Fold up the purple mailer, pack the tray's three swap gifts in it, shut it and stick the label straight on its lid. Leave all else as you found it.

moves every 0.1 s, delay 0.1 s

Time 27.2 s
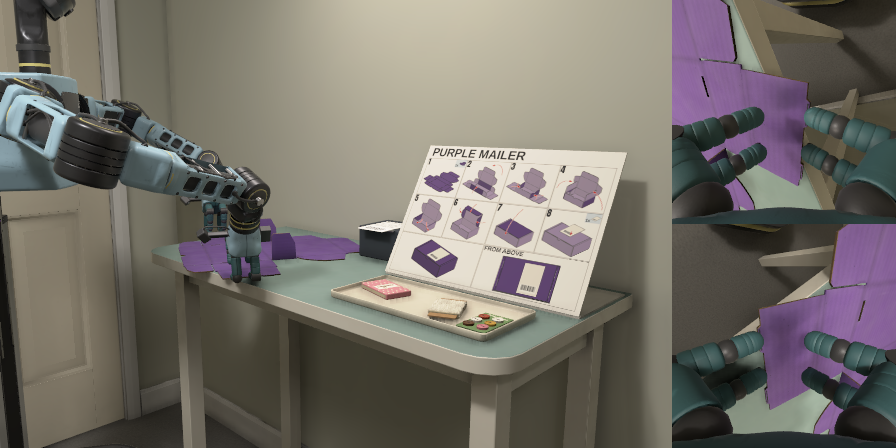C510 R451581557485586549474449582030t519477609i519523609m481523609r481477609e410514475 L418581662515586451474551582029t519523609i519477609m481477609r481523609e342501703

R498495503503500501500 L500495497498500499500
R498492503504500501500 L500491497496500499500t500499500
R498488503506500501500 L500488497495500498500
R498485504506500502500t500503499 L501484495494500498500
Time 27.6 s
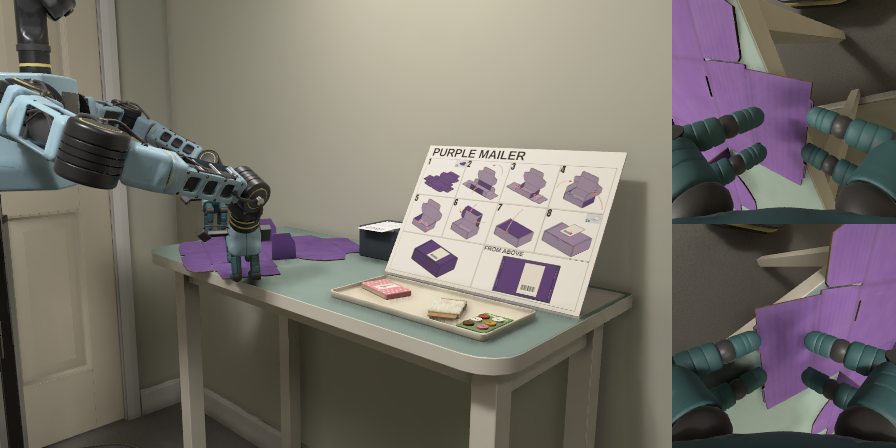C510 R451580557484585551474447581033t519474610i519523609m481523609r481477609e410513474 L418580661516585449475553581031t519525610i519477609m481477609r481523609e341501703

R497483505507500502500 L501483494493499498500t500497499
R497481508508500502500t500504498 L502481491492499498500t500496498
R496480511509500503500t500505498 L503480489491499497500t500498499i500503499m500503499r500497499
R495480514508500503500 L503480486492500497500t500496499i500506497m500506497r500494497
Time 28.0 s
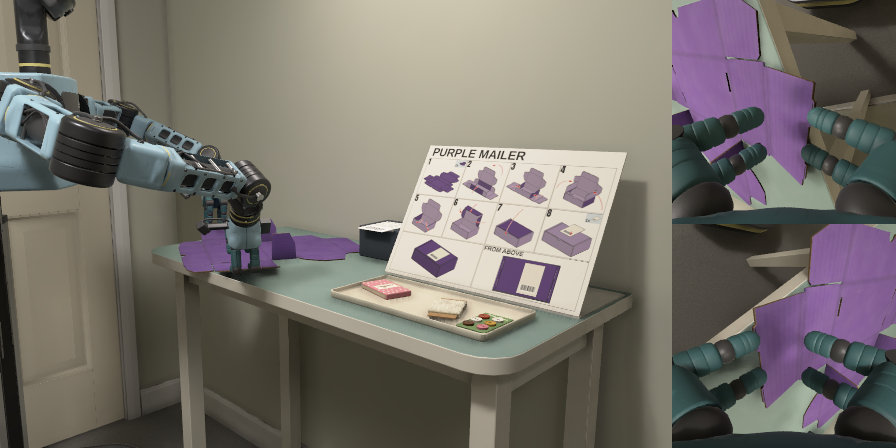C510 R450574558482581556475441577032t519475609i519523609m481523609r481477609e409513473 L418574660518581444475559577031t519525609i519477609m481477609r481523609e339500703

R494481517508500503500t500504500 L504481483492500497500t500496499i500508496m500507496r500493497
R493483519 L505484481494500498500t500498500i500504498m500504498r500495498
R493486521505501501500t500503501 L506486479495500499500t500500502i500495502m500495502r500504502
R492490522504501501500e506497505 L506489478496500499500t500501502
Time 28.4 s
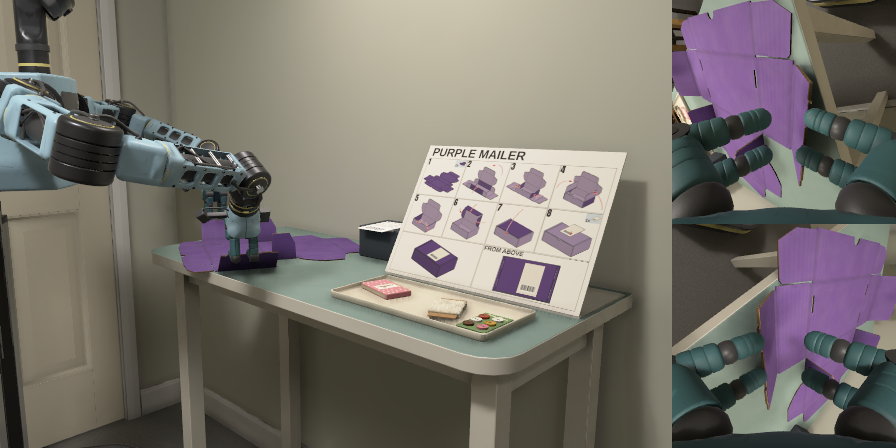C510 R449568563480576561477435573028t519480607i519523609m481523609r481477609e409512473 L419568656520576438477565573022t519522607i519484606m481483606r481517606e338500703

R493492520t500499502e506498506 L506492479e509496500
R495492513 L503492486t500503503
R496490506501500500500t500496503 L500491493
R491489498t500495503 L491489496r500503501
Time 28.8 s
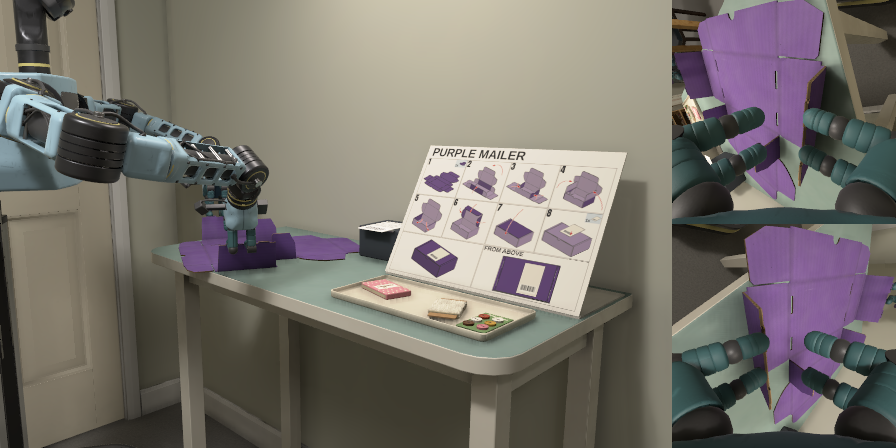C510 R447565568480575563478433571026t519481607i519523609m481523609r481477609e411512475 L421565651520575436478567571028t519522608i519477609m481477609r481521608e340499703

R483489494499500499500 L482489495501500500500r500501501
R471495492497500498500t500498500 L471494489504500501500
R460502493494500498500t500500499 L464502482507500502500t500499499
R453510494491500497500 L459510477509500503500
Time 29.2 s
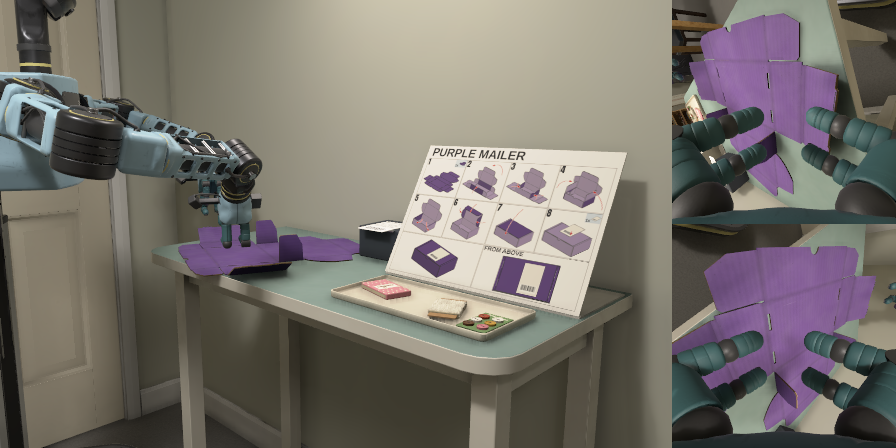C510 R443562567480575563477434572030t519477610i519523609m481523609r481477609e408510472 L417563649520575437477566572031t519524610i519477609m481477609r481523609e335498703

R451515496490500497500 L459515475510500503500
R457522498490500497500 L464521477509500503500
R466527500492499498500 L472527480508500503500
R478529501493499499500 L483529486506500503500
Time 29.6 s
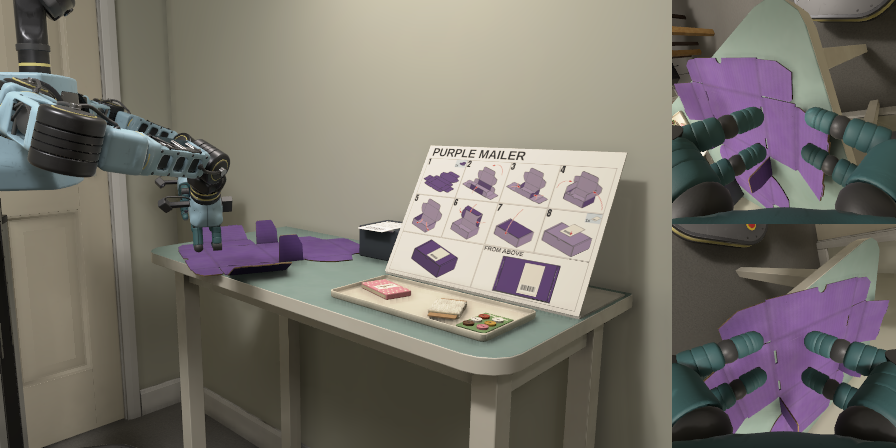C510 R429567565483582555475443578030t519477609i519523609m481523609r481477609e404509468 L405567642518582445475557578030t519523609i519477609m481477609r481523609e329499703

R488528502495499499500 L491528491505500502500
R494520501 L496520495
hold
hold
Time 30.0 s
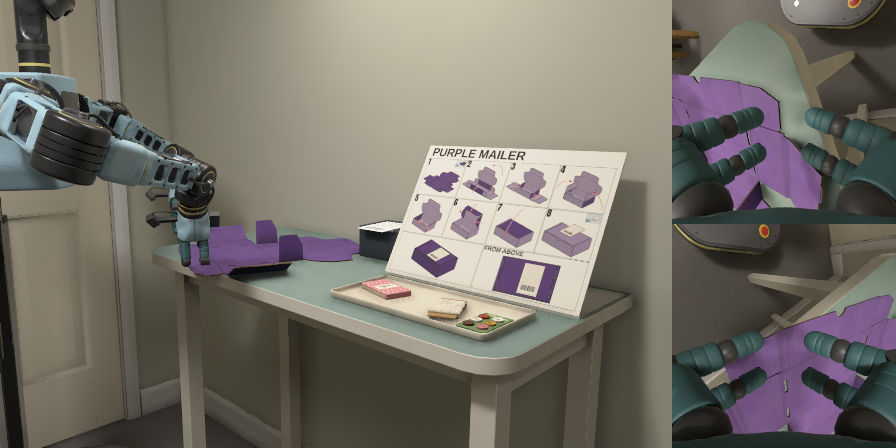C510 R424576566484586549474448581030t519477609i519523609m481523609r481477609e405512469 L401576639516585450474552581030t519523609i519477609m481477609r481523609e332501703

hold
R499500500
hold
hold
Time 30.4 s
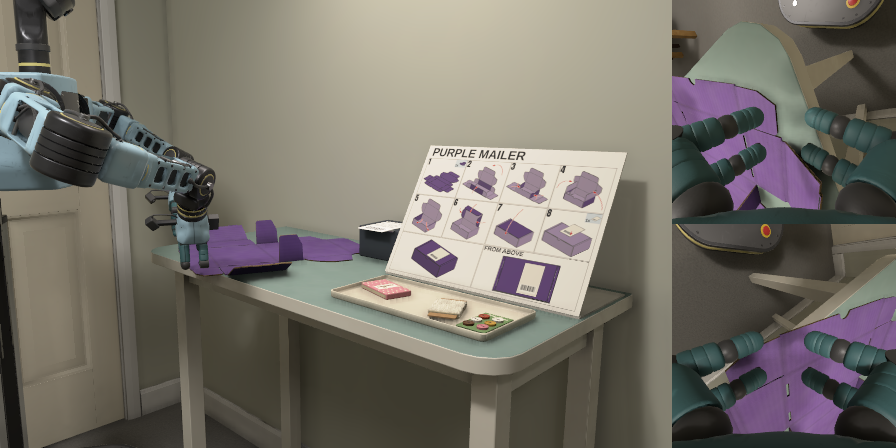C510 R423577566484586549474448582030t519477609i519523609m481523609r481477609e405512469 L400577639516586451474552581030t519523609i519477609m481477609r481523609e332501703

hold
R500500500
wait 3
R505500493500499500500 L500500491500499500500
R511500486500497500500 L502500482500497500500
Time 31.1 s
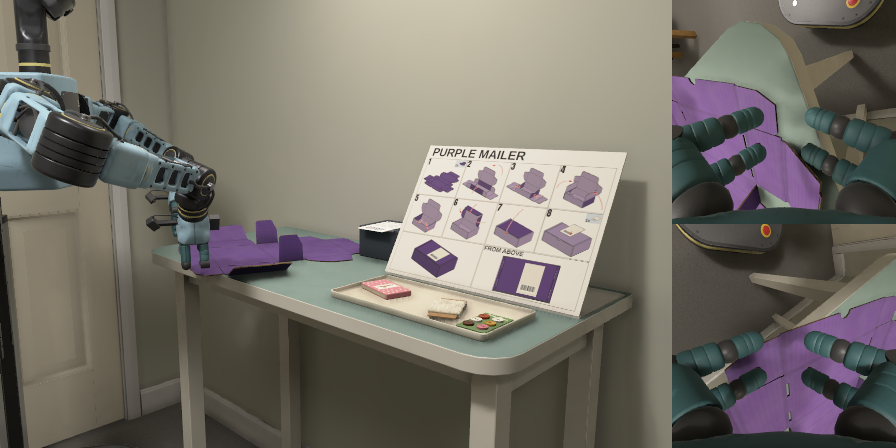C510 R424577566484586549474448582030t519477609i519523609m481523609r481477609e405512469 L401577639516586451474552581030t519523609i519477609m481477609r481523609e332501703

R516500480500495500500 L503500474500495500500
R518501478500495500500 L504501472500494500500e524498499
R514506482500496500500e499496498 L503506477
R509511489500497500500 L502510484
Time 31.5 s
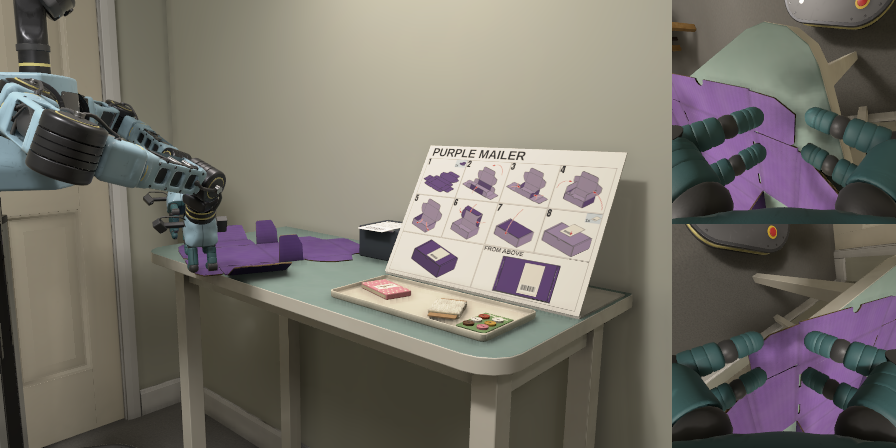C510 R429577560482586548470448580030t519477609i519523609m481523609r481477609e404511468 L402577631518586452470552580030t519523609i519477609m481477609r481523609e337501703

R504513496 L501512490
R500511501 L501511493
R498507504 L501507494
R497504505 L501504494
